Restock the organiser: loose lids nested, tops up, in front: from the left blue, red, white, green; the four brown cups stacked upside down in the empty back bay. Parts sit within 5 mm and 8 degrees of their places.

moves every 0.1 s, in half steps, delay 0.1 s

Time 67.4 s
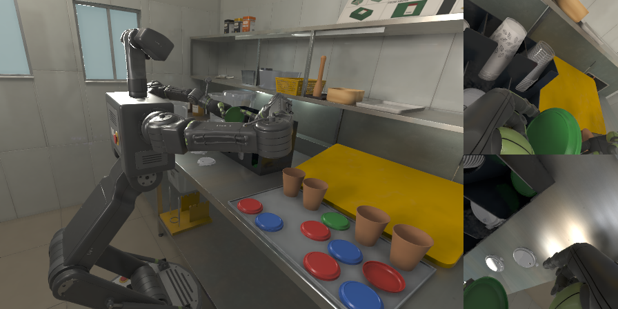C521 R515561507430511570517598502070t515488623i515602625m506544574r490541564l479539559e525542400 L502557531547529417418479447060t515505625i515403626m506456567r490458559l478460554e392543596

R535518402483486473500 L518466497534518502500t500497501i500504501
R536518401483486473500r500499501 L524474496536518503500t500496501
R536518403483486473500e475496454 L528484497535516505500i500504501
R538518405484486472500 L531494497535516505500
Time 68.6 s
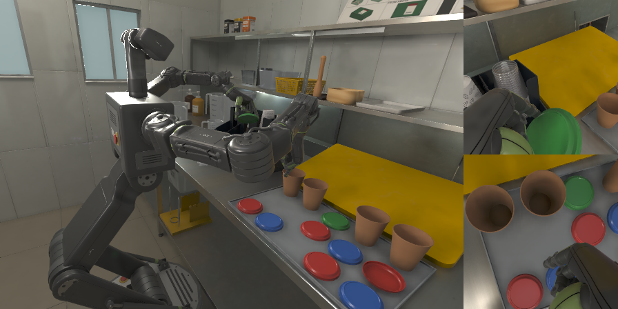C521 R543578444439572534571568483071t515488623i515604624m506544574r490540566l478539560e509545373 L519559530516586452403504476059t516504625i515404627m506456567r490458559l478460554e418524586

R551522418484488472500 L525518497533516503500e545486472
R552524419484488472500 L525520497535516505500e545488469
R554524420484486472500 L524520499536516503500e543488468
R556526424483486473500 L524522499534516502500e541490468
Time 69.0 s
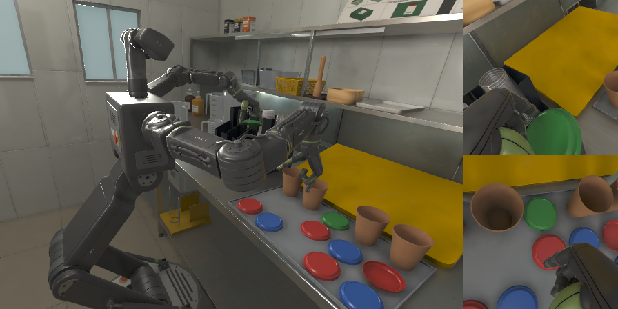C521 R557584423454587517586548484071t515488623i515604624m506544574r490540566l478539560e503548366 L525565530508597477401506491059t516504625i515404627m506456567r490458559l478460554e430520579

R557526425481488472500 L524520499533516503500e539490467
R559528427483488471500 L524522499533518503500e542492464
R560528428484486472500 L526524500536518503500
R562530429484486472500 L530526504533516503500
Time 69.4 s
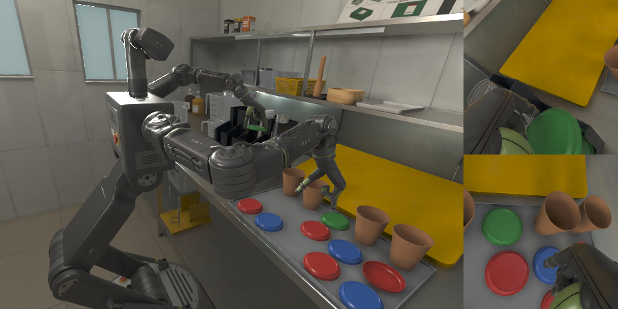C521 R570591406472596502595528488071t515488623i515604624m506544574r490540566l478539560e499551363 L531570531504600501400504506059t516504625i515404627m506456567r490458559l478460554e438518571

R563532430484488472500 L537526509529512502500
R565534432484488472500 L534524512520508501500
R565534434486488473500 L527518511510506500500
R565538434488490477500 L515510510506504499500
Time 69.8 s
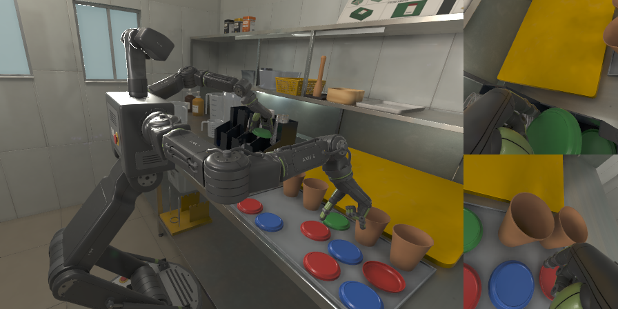C521 R584598392489599489599511493071t515488623i515604624m506544574r490540566l478539560e497552362 L538575533503599516401501513059t516504625i515404627m506456567r490458559l478460554e444520566

R566542437493492484500 L505502504
R565546442496494489500
R560550448
R547544461
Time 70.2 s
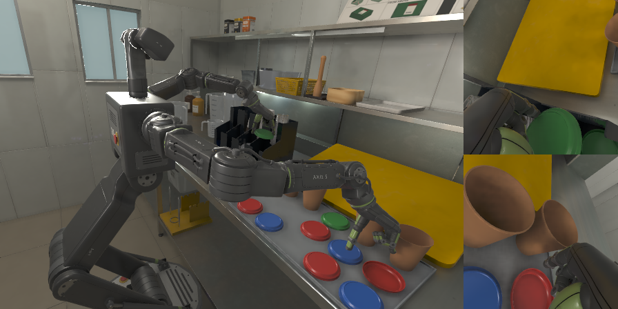C521 R600609376499598483600500499071t515488623i515604624m506544574r490540566l478539560e501552365 L540576533503598518401501514059t516504625i515404627m506456567r490458559l478460554e446521565

R530534475 Lt499497500i500505500
R516518490 L496498502
hold
R497498500 Lt500495501
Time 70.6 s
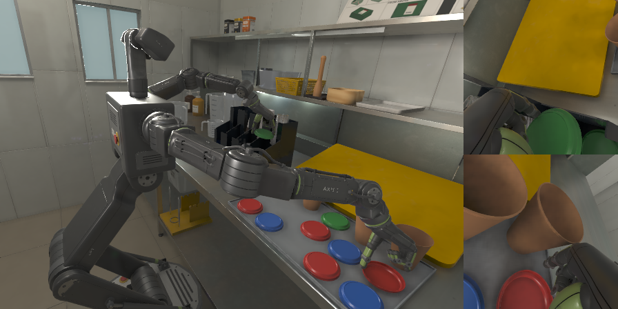C521 R604615372500599483600500498071t515488623i515604624m506544574r490540566l478539560e505552368 L540576534503598517401501514059t515505625i515405626m506456567r490458559l478460554e446521565

hold
hold
hold
R498496503
R496494505 L496498502
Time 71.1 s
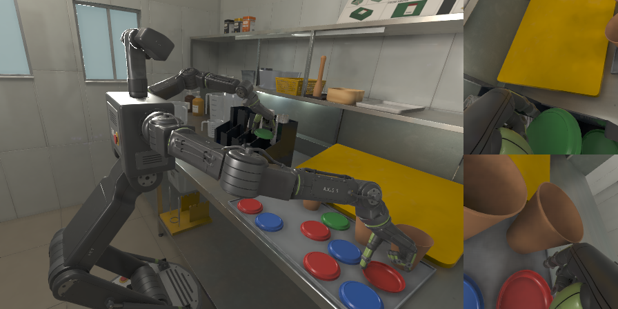C521 R604615372500599483600500498071t515488623i515604624m506544574r490540566l478539560e505553369 L540576534503598517401501514059t515505625i515405626m506456567r490458559l478460554e446521565

L495496503
hold
R496496502
hold
hold
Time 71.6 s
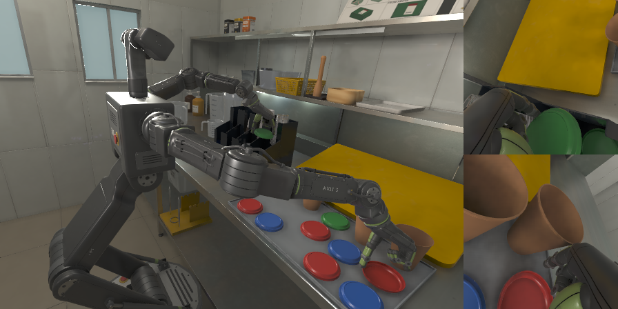C521 R604614373500599483600500498071t515488623i515604624m506544574r490540566l478539560e505552368 L540576534503598517401501514059t515505625i515405626m506456567r490458559l478460554e445521566

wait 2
L500502503
L505508504
L509518507
L511526509
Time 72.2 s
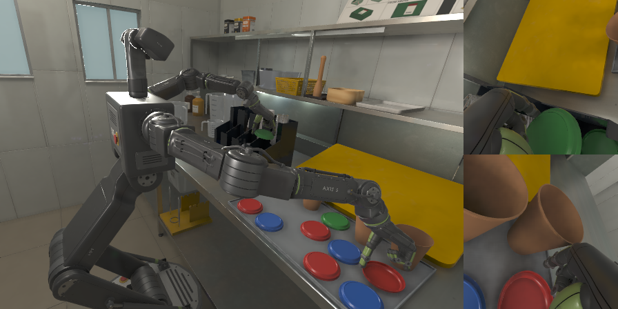C521 R604614373500599483600500498071t515488623i515604624m506544574r490540566l478539560e505552368 L541578535503598517401501514059t515505625i515405626m506456567r490458559l478460554e446523565

L506538505
L502548501
L497556500
L497562500t501495501i500505501e511526499
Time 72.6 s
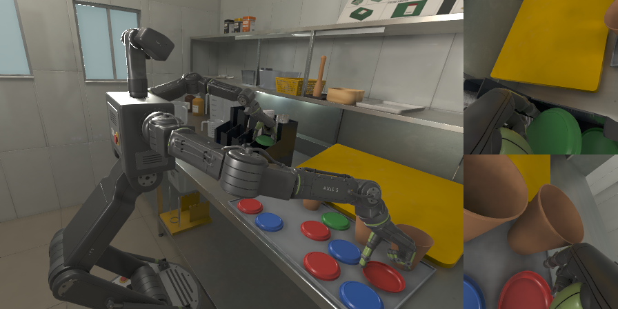C521 R604614373500599483600500498071t515488623i515604624m506544574r490540566l478539560e505552368 L543588535503598517401501514059t515505625i515405626m506456567r490458559l478460554e448528566

L497576500500498500500e514530496
L498586499e517540495
L497592500e517546495
L498588503499500502500e515546494
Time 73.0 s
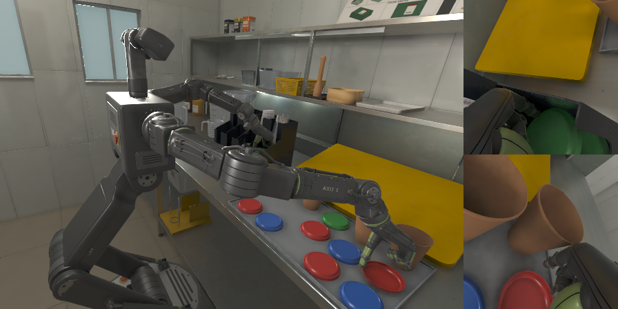C521 R604614373500599483600500498071t515488623i515604624m506544574r490540566l478539560e505552368 L543604535503598517401500513059t516504625i515405626m506456567r490458559l478460554e450534566

L497572500500500503500
L498552499500500503500
L497536500500500503500
L497526500500500503500
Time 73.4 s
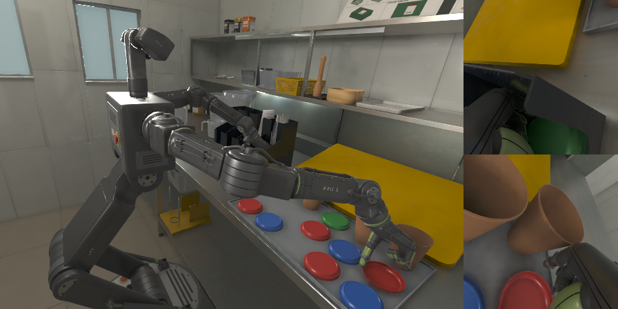C521 R604614373500599483600500498071t515488623i515604624m506544574r490540566l478539560e505552368 L543619535500598517401498513059t516504625i515405626m506456567r490458559l478460554e454543564

L497516500500500503500
L496516502
L496516502
hold
